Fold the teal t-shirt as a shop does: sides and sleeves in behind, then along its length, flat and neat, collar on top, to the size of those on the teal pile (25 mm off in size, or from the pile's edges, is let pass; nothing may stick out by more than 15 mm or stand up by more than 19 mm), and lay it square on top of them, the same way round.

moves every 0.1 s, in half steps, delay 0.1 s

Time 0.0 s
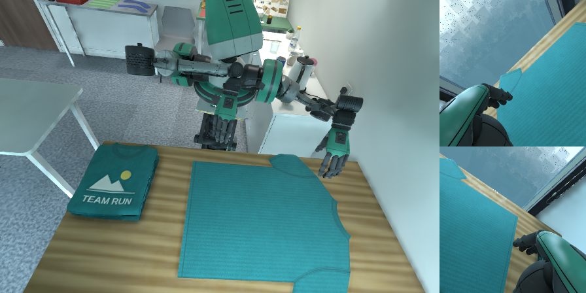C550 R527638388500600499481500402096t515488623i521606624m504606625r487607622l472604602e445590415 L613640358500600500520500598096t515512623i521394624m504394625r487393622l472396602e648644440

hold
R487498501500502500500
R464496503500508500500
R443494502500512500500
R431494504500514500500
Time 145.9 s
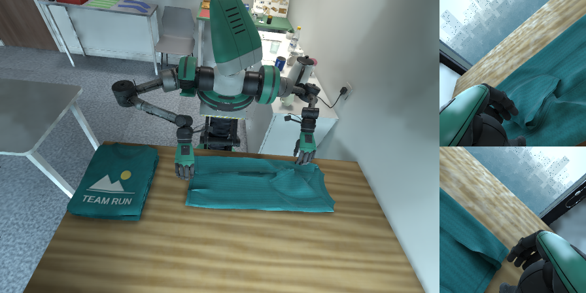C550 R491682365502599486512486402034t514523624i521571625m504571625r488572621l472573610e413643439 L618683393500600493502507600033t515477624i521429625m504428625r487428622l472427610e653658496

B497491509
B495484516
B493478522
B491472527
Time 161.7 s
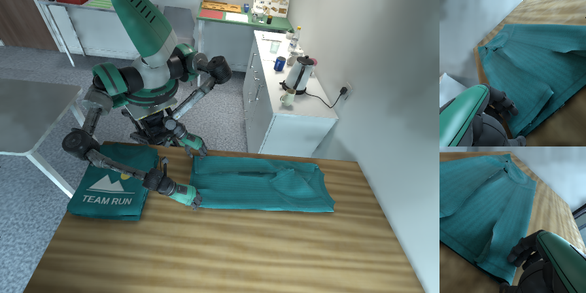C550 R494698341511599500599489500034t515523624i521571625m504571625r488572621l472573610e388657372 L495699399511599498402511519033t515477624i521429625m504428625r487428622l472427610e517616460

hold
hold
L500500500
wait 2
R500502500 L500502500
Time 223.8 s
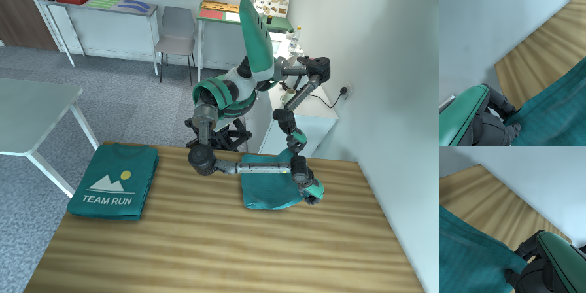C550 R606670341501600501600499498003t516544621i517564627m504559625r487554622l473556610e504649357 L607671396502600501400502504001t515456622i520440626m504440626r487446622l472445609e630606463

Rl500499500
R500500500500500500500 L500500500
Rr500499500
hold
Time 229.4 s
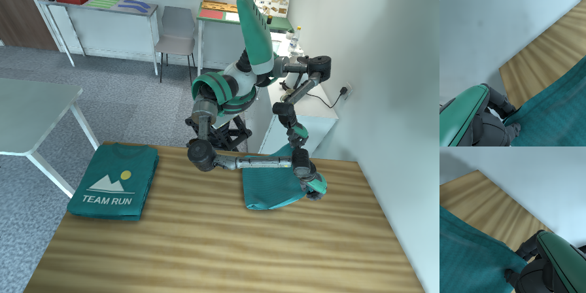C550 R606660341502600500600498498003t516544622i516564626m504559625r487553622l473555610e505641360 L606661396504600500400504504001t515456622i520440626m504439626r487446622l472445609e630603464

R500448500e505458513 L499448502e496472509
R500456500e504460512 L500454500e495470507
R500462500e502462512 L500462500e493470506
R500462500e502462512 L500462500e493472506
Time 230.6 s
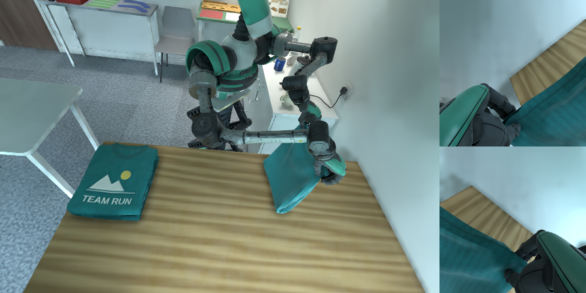C550 R606632341502600500600498498003t516544622i516564626m504559625r488553622l473555610e508616367 L606633396503600500400503504001t515456622i520440626m504439626r487446622l472445609e627584467

R500456500e504456510 L500456500e496468505
R500452500e505454509 L499454502e494468504
R500456500e505458509 L497456501e495470502
R499460502e505460509 L500460500e497474503
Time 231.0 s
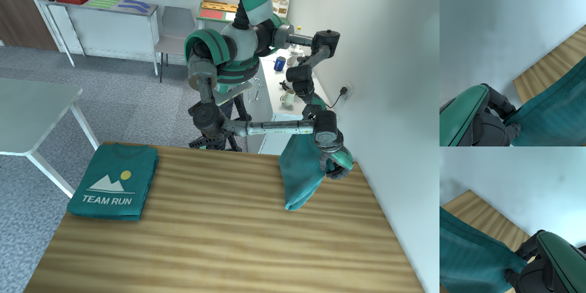C550 R606623341502600500600498498003t516544622i516564626m504559625r488553622l473555610e510607369 L606624396503600500400503504001t515456622i520440626m504439626r487446622l472445609e626577468

R500456500e505458509 L500456500e497474503
R500454500e507456509 L500454500e497474503
R502456501e507458509 L500454500e496472500
R501462503e505460509 L499462502e497468503
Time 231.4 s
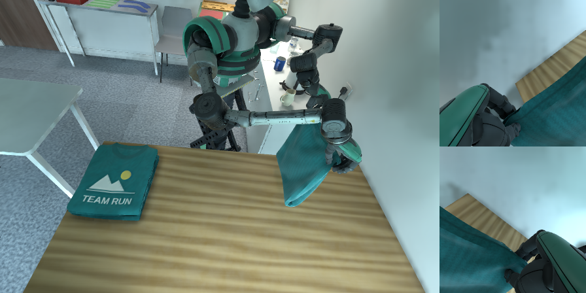C550 R606614341502600500600498498003t516544622i516564626m504559625r487553622l473555610e511598371 L606615396503600500400503504001t515456622i520440626m504439626r487446622l472445609e625572468

R500468500e505464509 L500468500e497466503
R500480500 L500478500e497474501
R500488500 L500488500
hold
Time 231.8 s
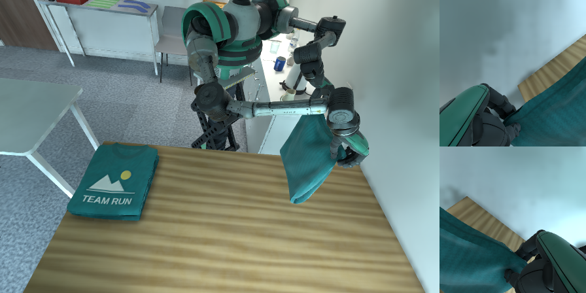C550 R606608341502600500600498498003t516544622i516564626m504559625r488553622l473555610e511593372 L606609396503600500400503504001t515456622i520440626m504439626r487446622l472445609e624567468

hold
R500494500500500500500
hold
hold
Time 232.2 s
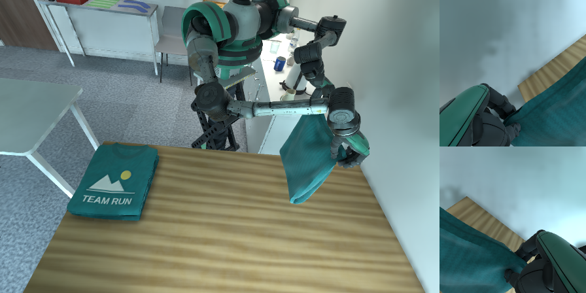C550 R606609340502600500600498498003t516544622i516564626m504559625r487553622l473555610e511593372 L606609396503600500400503504001t515456622i520440626m504439626r487446622l472445609e624567468

hold
hold
L500498500
hold
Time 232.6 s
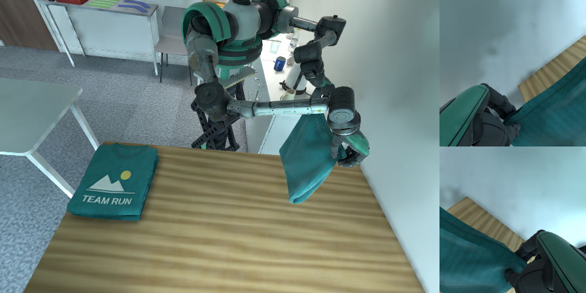C550 R606609341502600500600498498003t516544622i516564626m504559625r487553622l473555610e511593372 L606609396503600500400503504001t515456622i520440626m504439626r487446622l472445609e624567468

hold
hold
hold
hold
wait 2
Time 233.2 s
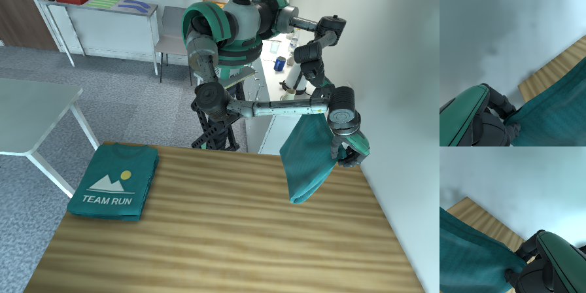C550 R606609341502600500600498498003t516544622i516564626m504559625r488553622l473555610e511593372 L606609396503600500400503504001t515456622i520440626m504439626r487446622l472445609e624567468

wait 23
B497497496
B490492488
B482486477
B475481468
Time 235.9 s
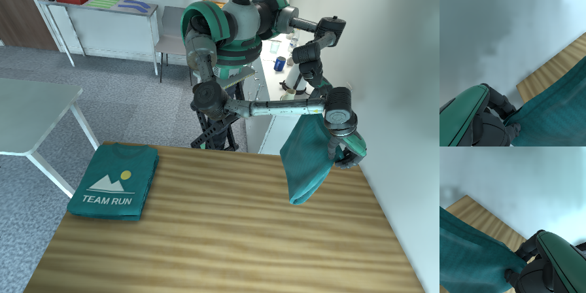C550 R599609339501600500600499495003t516544622i516564626m504559625r487553622l473555610e504593373 L601610394503600500400502507001t515456622i520440626m504439626r487446622l472445609e619567466

L484494502501502498500 B469476461
B463473455
B461471451
B460471450
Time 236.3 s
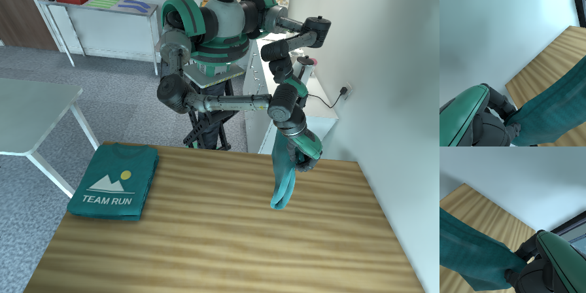C550 R561609334502600500598498483003t516544622i516564626m504559625r488553622l473555610e473593380 L570609388503600500402503520001t515456622i520439626m504440626r487446622l472445609e599567458

Li500521491 B461471452
B464473455
B469476460
B474481467
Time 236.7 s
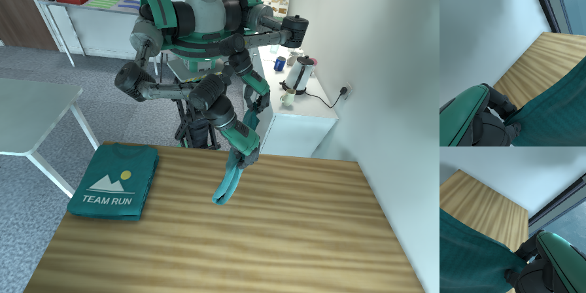C550 R523608335502600500595498470003t516544622i516564626m504559625r488553622l473555610e442593391 L539609388504600500405504532001t516456622i522440626m504439626r487446622l472445609e577567452

Rm501490496 Lt503473485 B480486475
B488491485
B496495493
Rt504528485 B498495495
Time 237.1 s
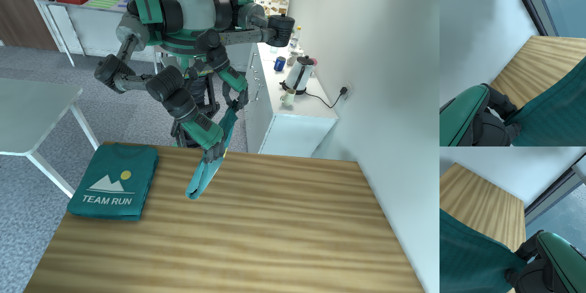C550 R508608337502600499594498465003t516544622i516564626m504558625r488553622l473555610e430593397 L527609389504600499407504537001t517456622i522440626m504439626r487446622l472445609e568567451

Ri504474490 B496491490
B492484482
Rl500499500 B489477475
Rt500529484m501489495r500499500 B486471468
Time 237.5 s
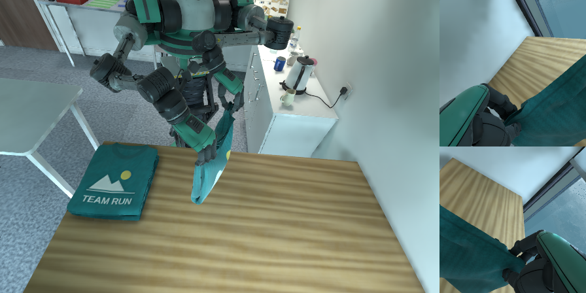C550 R497609335501600500592499461002t520542623i530560626m504559626r488553622l473555610e420593399 L518609386503600499409503541001t517456622i522440626m504439626r487446622l472445609e560567447

Rt500530484i490478491 B483466463
B481463459
B479460456
Ri496476490 B478458453
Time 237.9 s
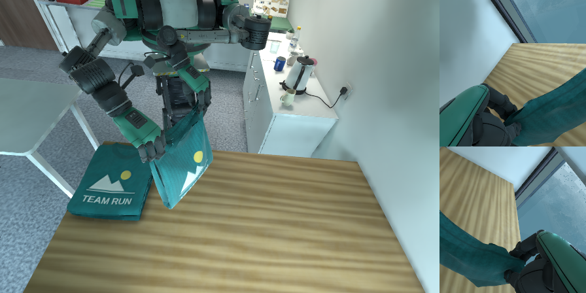C550 R461609335502600499587498451002t515543623i522562627m504559626r488552622l472554610e392593408 L487609383503600499414503551001t517456622i522440626m504439626r487446622l472445609e538567439

Rt504530484i498475490m500488495l500499500 B478457451
B478456450
B477456450
Rr500499500 B478457452
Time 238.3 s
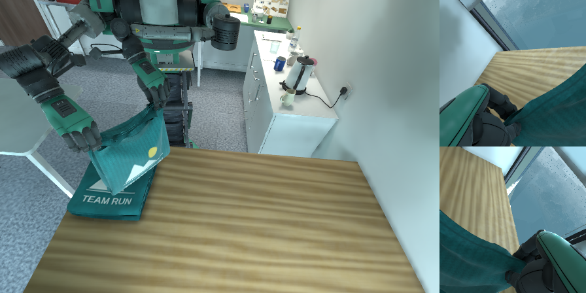C550 R419609341502600499579498439002t514543623i516561626m503557626r488552622l472553610e361593422 L451609385503600499422503563001t517456622i522440626m504440626r487446622l472445609e509567433

Rt506531483 B479460455
B481463459
B483467463
B486471468
